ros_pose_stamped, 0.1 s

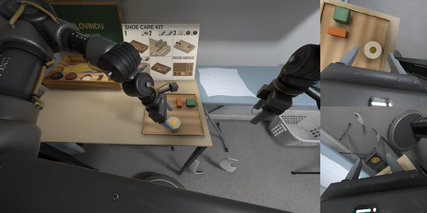R 430 -300 1022, 0 0 -100, -91 41 0, 70. L 390 16 967, 8 -53 -85, -99 -15 0, 84. Base. Head 10 52. Camera 124 13 1379, 61 11 -79, 18 -98 0
right_pose: {position: {x: 0.4303, y: -0.2996, z: 1.0217}, orientation: {x: -0.545, y: 0.839, z: -0.001, w: 0.001}}
right_gripper: {position: 0.0702}
left_pose: {position: {x: 0.3899, y: 0.0155, z: 0.9674}, orientation: {x: 0.728, y: -0.628, z: 0.209, w: 0.181}}
left_gripper: {position: 0.0841}
base: {forward: 0.0000, left: 0.0000, turn_left: 0.000}
head: {pan: 0.176, tilt: 0.907}

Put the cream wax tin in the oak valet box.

right_pose: {position: {x: 0.4304, y: -0.2998, z: 1.0215}, orientation: {x: -0.545, y: 0.839, z: 0.000, w: 0.001}}
left_pose: {position: {x: 0.3917, y: 0.0066, z: 0.9392}, orientation: {x: 0.728, y: -0.627, z: 0.209, w: 0.181}}
base: {forward: 0.0001, left: 0.0000, turn_left: 0.000}
